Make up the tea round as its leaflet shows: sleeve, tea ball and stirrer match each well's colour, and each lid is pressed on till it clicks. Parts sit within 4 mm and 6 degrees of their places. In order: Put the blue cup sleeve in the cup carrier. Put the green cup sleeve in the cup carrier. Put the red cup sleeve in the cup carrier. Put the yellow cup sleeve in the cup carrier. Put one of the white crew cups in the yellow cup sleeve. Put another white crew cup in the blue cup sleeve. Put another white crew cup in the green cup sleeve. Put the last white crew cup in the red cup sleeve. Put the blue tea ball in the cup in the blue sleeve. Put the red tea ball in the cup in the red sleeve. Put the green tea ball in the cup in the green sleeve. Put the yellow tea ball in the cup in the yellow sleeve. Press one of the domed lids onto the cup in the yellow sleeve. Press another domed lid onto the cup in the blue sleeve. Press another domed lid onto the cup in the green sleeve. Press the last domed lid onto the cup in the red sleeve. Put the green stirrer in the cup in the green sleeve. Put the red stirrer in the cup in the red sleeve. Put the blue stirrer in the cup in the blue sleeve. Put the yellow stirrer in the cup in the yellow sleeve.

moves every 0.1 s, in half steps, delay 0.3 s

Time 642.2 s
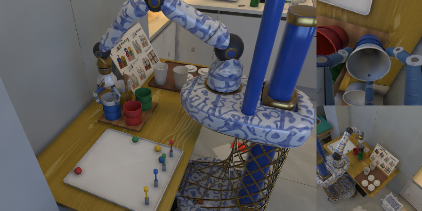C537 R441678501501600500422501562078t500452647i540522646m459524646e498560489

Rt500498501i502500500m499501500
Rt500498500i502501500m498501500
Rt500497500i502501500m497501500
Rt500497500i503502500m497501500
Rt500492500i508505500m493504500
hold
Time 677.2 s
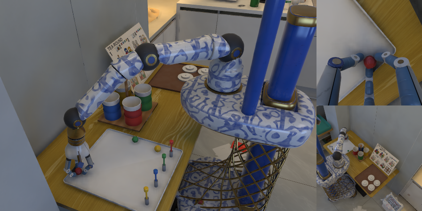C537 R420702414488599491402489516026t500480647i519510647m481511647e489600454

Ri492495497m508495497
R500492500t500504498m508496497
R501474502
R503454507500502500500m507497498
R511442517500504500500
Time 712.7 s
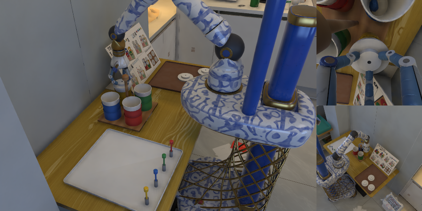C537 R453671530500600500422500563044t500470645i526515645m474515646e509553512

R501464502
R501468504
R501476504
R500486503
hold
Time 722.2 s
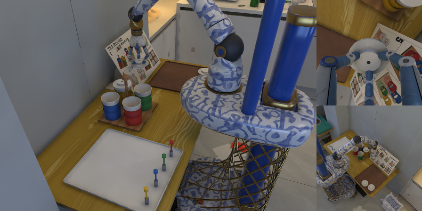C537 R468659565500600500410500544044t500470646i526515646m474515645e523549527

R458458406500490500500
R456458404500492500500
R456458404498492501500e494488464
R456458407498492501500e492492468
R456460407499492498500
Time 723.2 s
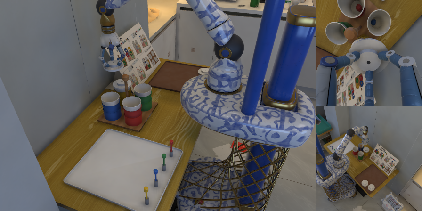C537 R444638515500600500404500529044t500470646i526515646m474515645e517542504

R495568491
R502554499498498501500
R500540500498498501500
R500522500
hold
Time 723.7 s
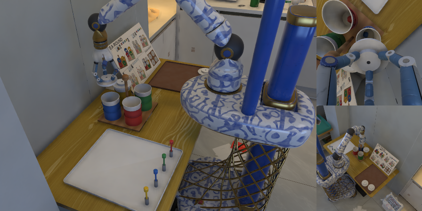C537 R439653505500600500403500525044t500470646i526515646m474515645e509549503

hold
hold
R502508496
R504516489
R506524485
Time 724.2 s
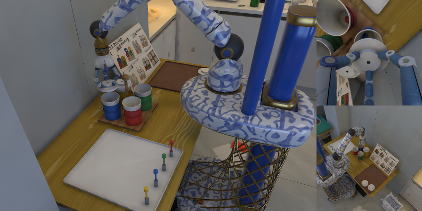C537 R439657505500600500403500524044t500470646i526515646m474515645e508550503

R506530485
R504534489m518487492
R502534493
R500530497
R500524500
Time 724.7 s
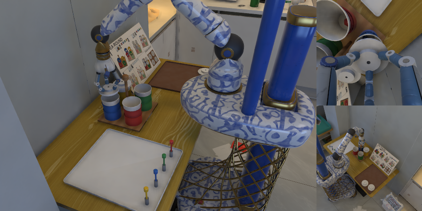C537 R441663502500600500403500524044t500470646i526515646m474515645e506552502

R501520502
R501518502
R500516500
R500516500
R500520500
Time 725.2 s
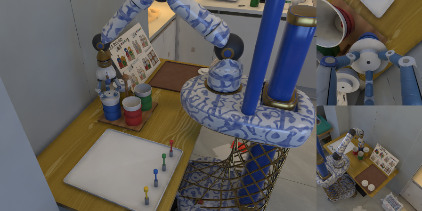C537 R441670501500600500403500524044t500470646i526515646m474515645e503556503

R500524500i480489491m520489491
R500526500
R500530500
hold
R500528500
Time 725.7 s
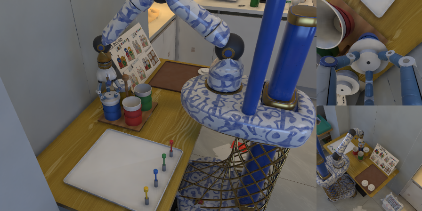C537 R441671501500600500403500524044t500470645i526515645m474515645e503556503

R500520500
R500512500
R500500500
R500486500
R498472501
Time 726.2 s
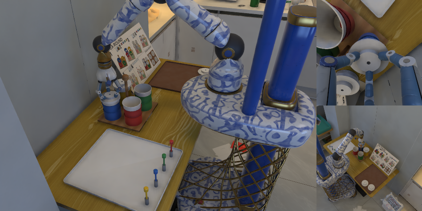C537 R441671501500600500403500524044t500470645i525515645m474515645e503556503

R500464503
R500468503
R498476504
R500486503
R501494502
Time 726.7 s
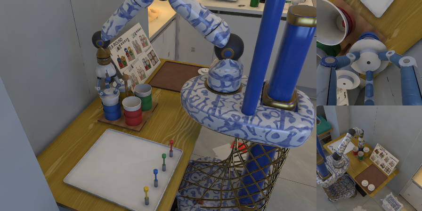C537 R441665502500600500403500524044t500470646i525515645m474516645e505553502

hold
hold
R500510497
R501520494
R502528496
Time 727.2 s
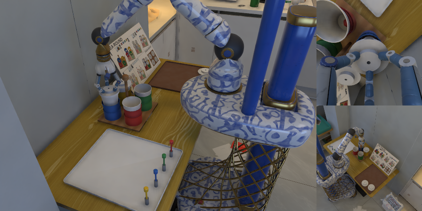C537 R441663502500600500403500524044t500470646i525515645m474516645e506552502

R502530499
R500528500
R500522500
R500512500
hold
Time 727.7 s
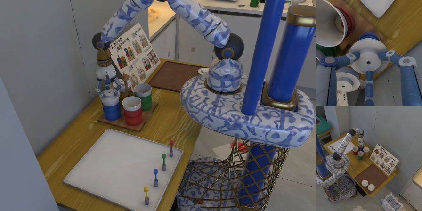C537 R441670501500600500403500524044t500470646i525515645m474516645e503555502

hold
Rt500509498i490494497m510493497
Rt500499500i499500500m501500500
Ri501500500m499500500
Rt500498500i501501500m499501500
Rt500498500i502501500m499501500
Rt500497500i502501500m498501500
Rt500496500i504502500m496502500
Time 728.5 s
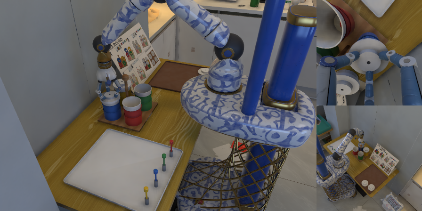C537 R441671501500600500403500524049t500468646i527516645m472517645e503556502

Rt500495500
Ri504503500m496503500
hold
R500494500t500497501i503502501
R500476500
R500452500t500499501m500500501
R502434499
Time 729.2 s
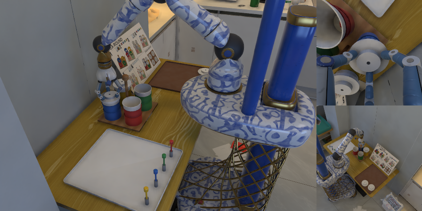C537 R441671501500600500403500524058t500463645i531519645m468519645e503556502

R500422500m500499501e531466501
R501408502i501500501e536464500
R509402508e540460499
R522404524m499500500e547458501
R539428545e552462510
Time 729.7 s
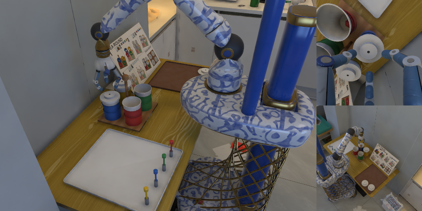C537 R441653501499600500403499524060t500462646i533520646m467519646e511547502

R558470566e549468520
R568504579e544476526
R571522582
R571532582
R571534582502500499500
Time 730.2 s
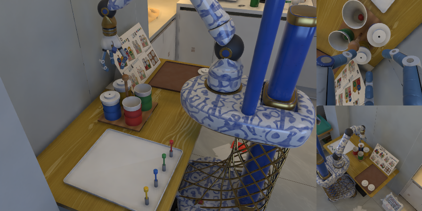C537 R452639515499600500403499524061t500462646i533520647m467519646e524537505

R570534580
R570534580
R571534582
R571532582
R572532580
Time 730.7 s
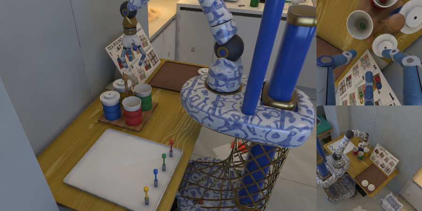C537 R471648537499600500403499524061t500462646i533520647m467519646e532536513

R571534579
R573534578
R576534575
R580534571502500499500
R584534566
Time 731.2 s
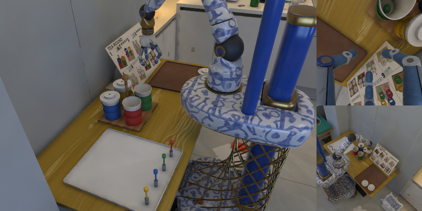C537 R490657559499600500403499524061t500462646i533520647m467519646e538538523

R589534559
R591532555
R593532551
R593534551
R594534553
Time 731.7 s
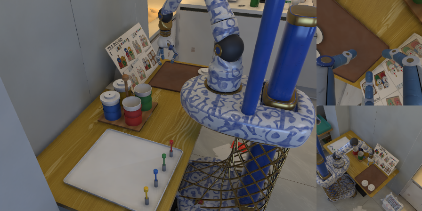C537 R515667578499600500403499524061t500462646i533520647m467519646e547542534

R594534553500500497500
R594532550
R594534550
R593534551
R593534551
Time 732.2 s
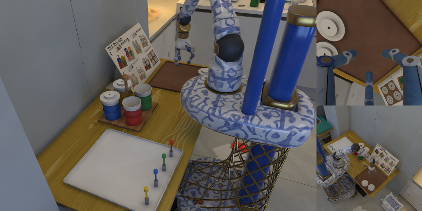C537 R538676590500600500403500524061t500462646i533520647m467519646e558548545

R590532548
R586532546
R574532541
R560534534
R543534525
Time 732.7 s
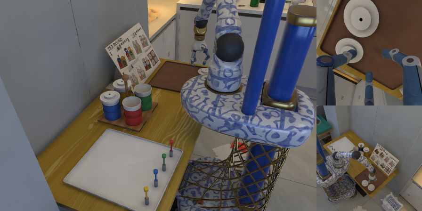C537 R562685604500600500403500524061t500462646i533520647m467519646e573559554

R528532516
R515524509
hold
hold
hold
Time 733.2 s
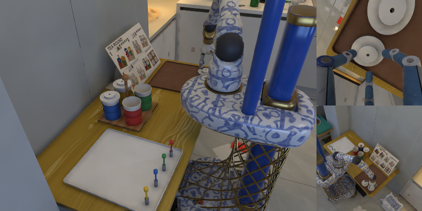C537 R573693610500600500403500524061t500462646i533520647m467519646e579568559

R500508500t500497500i502501500m498502500
R498518501
R498524501
R499526498
R499522498
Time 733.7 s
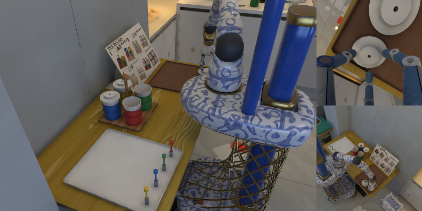C537 R573695610500600500403500524064t500460646i534520647m465520646e579569559

R500516500
R500510500
hold
hold
Rt500505500i495497500m504497500
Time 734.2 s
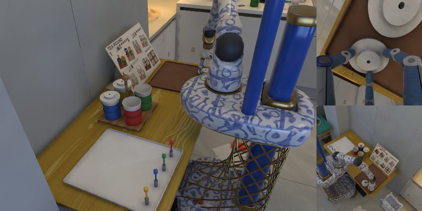C537 R573700610500600500403500524066t500459646i535520647m465521646e579573561

Rt500511500i490494500m509494500
Rt500512500m510494500
Rt500502499i495497499m503498499
Rt500507497i491495496m509495496
Rt500514495i485491494m517489493
R500490500t500515495i482490492m518488492
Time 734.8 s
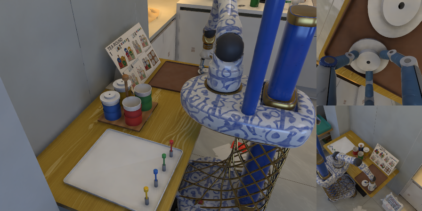C537 R573701610500600500403500524049t500467647i527516646m472517646e579573561

R499472498m517489493
R490456490
R475450479500498500500m517491493
R458450464
R443452448498496501500
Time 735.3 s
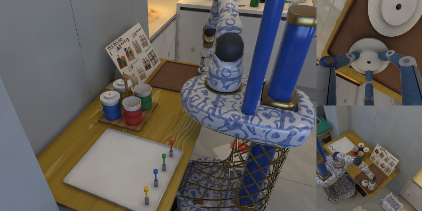C537 R572696609500600501403500524045t500469646i525515645m474515645e578569559

R433454439
R426456434497496500500
R421460430
R421464427498496501500
R421464427498496501500
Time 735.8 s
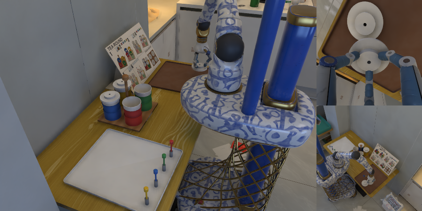C537 R557683596500600501402500521045t500469646i525515645m474515645e569553550

R420466429498496501500
R420468429498494501500
R420470429
R420470429497496500500
R418470427499494498500
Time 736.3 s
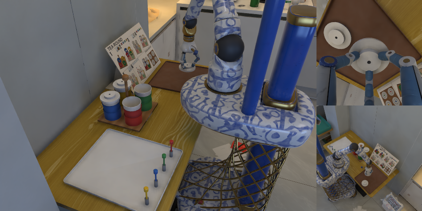C537 R536673576500600501401500517045t500469646i525515645m474515645e556542537

R418470427500494500500e472478456
R420472426498496501500i484489492e477482459
R421474427498496501500
R420474429498496501500
R418472427498496501500
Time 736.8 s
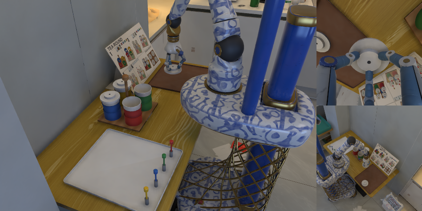C537 R514665556500600501401500513045t500469646i525514645m474515645e547535524

R418474427498496501500
R422478429498496501500
R426480434498496501500
R434482440498496501500
R443488448
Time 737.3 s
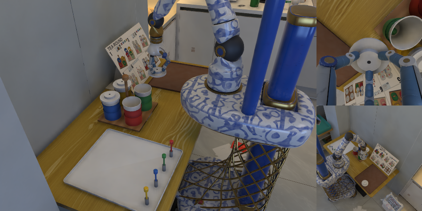C537 R493659536500600501400500509045t500469646i526514645m474515645e539532513

R453496458498498501500
R465504469
R479506481500498500500
R491504492
hold
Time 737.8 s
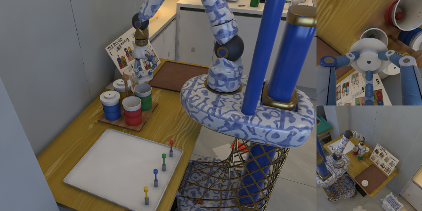C537 R479656523500600500400500507045t500469646i526514645m474515645e532534509

R500500500
hold
R502504499
R503512495
R505520491
R506528488
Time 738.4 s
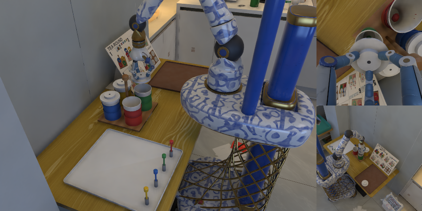C537 R478657522500600500400500506045t500469646i526514645m474515645e531534509

R505532491i483490493m516490494
R503534495
R502532496
R500528497
R500524500
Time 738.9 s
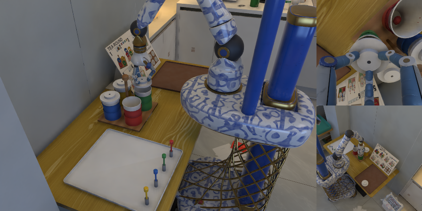C537 R479664520500600500400500506045t500469646i526514645m474515645e527537510

R500518503
R500516500
R500516500
R500516500
R500522500
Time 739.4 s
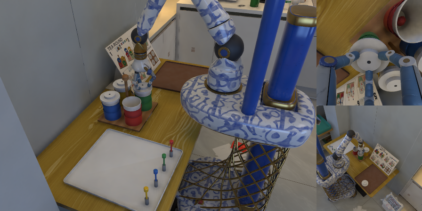C537 R479671520500600500400500506045t500469646i526514645m474515645e523540511

R500526500i483491493m517490493
R500528500
hold
R500530500
R500524500
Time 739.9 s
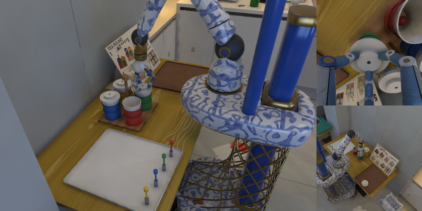C537 R479671520500600500400500506045t500469645i526514644m474515645e522541511

R500516500
R500504500
R500492500
R500478500
R500466500
R500466503
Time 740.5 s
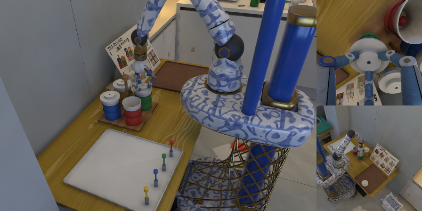C537 R479671520501600500400501506045t500469645i525514644m474515645e523540511

R498472504
R498482504
hold
R500498500
hold
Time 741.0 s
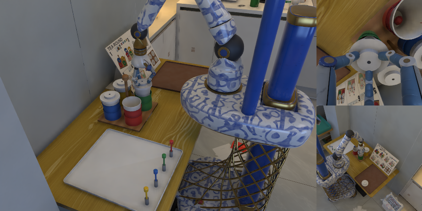C537 R479664520500600500400500506045t500469645i525515645m474515645e528536509

hold
hold
R502510499
R502520496
R502526496
R502530499
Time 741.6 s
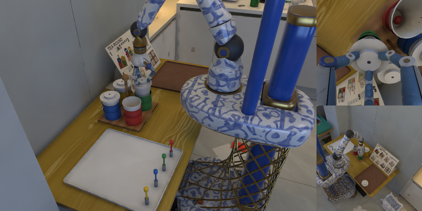C537 R479664520500600500400500506045t500469645i525515645m474515645e528537510

R500528500
R500522500
R500512500
hold
hold
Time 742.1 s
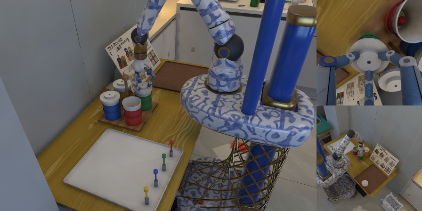C537 R479671520500600500400500506045t500469645i525515645m474515645e523540511

Rt500507498i492495497m509495497
Rt500501500i499500500m501500500
Rt500499500i501500500m499500500
Rt500498500i501501500m499501500
Rt500498500i502501500m499501500
Rt500497500i502501500m498501500
Rt500496500i503502500m497502500
hold
Ri503502501
Rt500498501m498501501
R500494500t500498501m498501501
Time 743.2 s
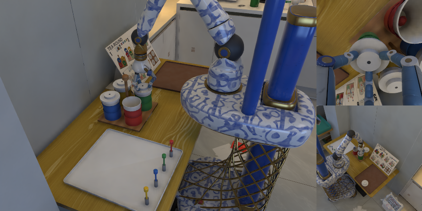C537 R479671520500600500400500506053t500464645i529516644m470517645e523540511

R501478502i502502501
R511466507i502501500
R528464519i502501501m499501501
R548474534i502501501
R565490545t500499501m499501501
R575504552
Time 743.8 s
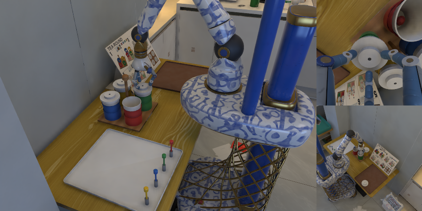C537 R481666521500600500400500506057t500463646i531518645m468518646e528537510

R582514557
R586518559i501500500
R586520559
R583522559
R583526559
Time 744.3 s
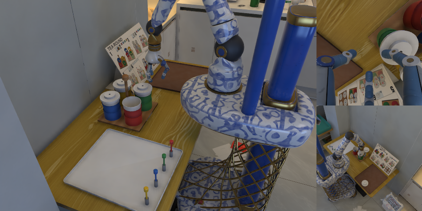C537 R499666534500600500400500506060t500461647i533519646m467519647e539534516

R585526558
R585526558
R583528559
R583528559
R582528557
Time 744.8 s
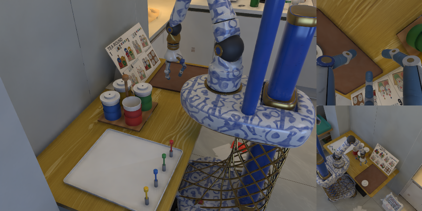C537 R522673550499600500400499506061t500461647i533519646m467519647e549537528

R582530557
R582532557
R582532557
R579530554
R573530549
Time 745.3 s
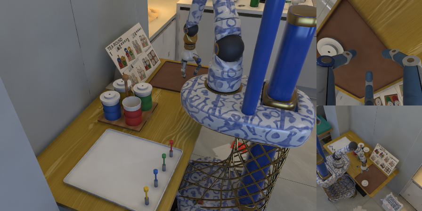C537 R546682567499600500400499506061t500461647i533519646m467519647e562544541

R564530544
R553528537500500497500
R540526527
R528524519
R517518512
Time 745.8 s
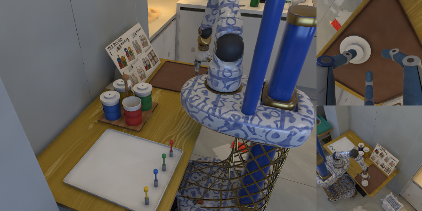C537 R563689579499600500400499506061t500461647i533519646m467519647e576553549

R508508507
hold
hold
hold
R502508499t500498500i502502501m498502500
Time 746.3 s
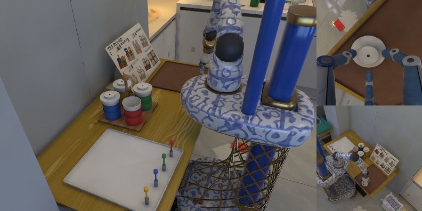C537 R568694583500600500400500506061t500461647i533519646m467519647e578557552

R502516499
R500522500t500498500i502501500
R500524500
R500522500m499500500
R500516500
